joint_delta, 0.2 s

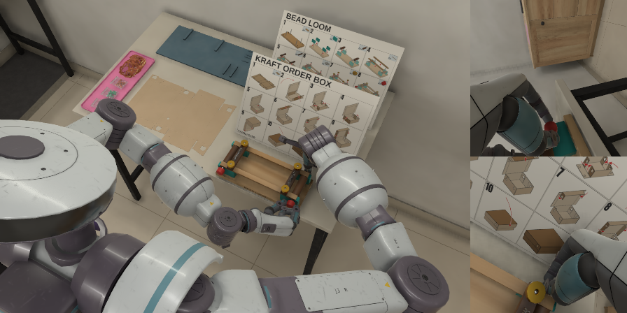R joints 71 52 -75 103 48 -69 57, 666 -232 842, -26 2 -97, 96 -4 -26, 0, tips 22 56 151, 24 72 155, 9 55 93. L joints 73 16 -108 114 -21 -66 17, 512 -228 861, 89 1 -46, -1 100 0, 6, tips 23 -40 153, 24 -77 154, 9 -56 78. Torso joints 526. Base. Camera -41 -398 2068, 45 28 -85, 47 -88 -5

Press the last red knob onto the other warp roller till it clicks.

R494504498510490504508510t498476505i500498499m500500500 L503501503492499505501494t505454478i508544477m500500500 B500500500
